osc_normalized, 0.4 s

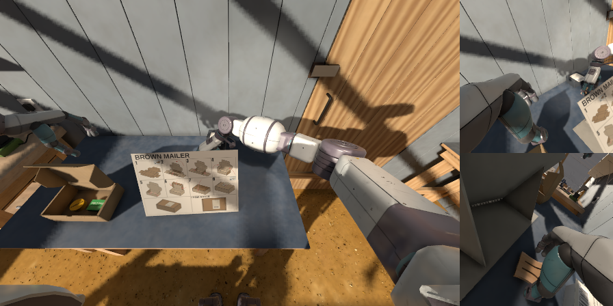R 680 112 840, 0 0 -100, -15 99 0, 86, tips 21 5 153, 30 111 155, 6 111 154. L 535 524 1133, 9 -27 -96, -98 17 -14, 69, tips 22 -13 154, 30 -102 155, 6 -103 155. Base. Head 0 49. Camera 142 0 1517, 66 0 -75, 0 -100 0

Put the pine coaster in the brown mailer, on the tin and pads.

[0.002, -0.001, -0.119, 0.000, 0.000, 0.000, -0.43, 0.000, 0.000, 0.000, 0.000, 0.000, 0.000, 0.000, 0.000, 0.000, 0.000, 0.000, 0.000, 0.000, 0.000, 0.000, -0.17, 0.000, 0.000, 0.000, 0.000, 0.000, 0.000, 0.000, 0.000, 0.000, 0.000, 0.000, 0.000, 0.000, 0.000]
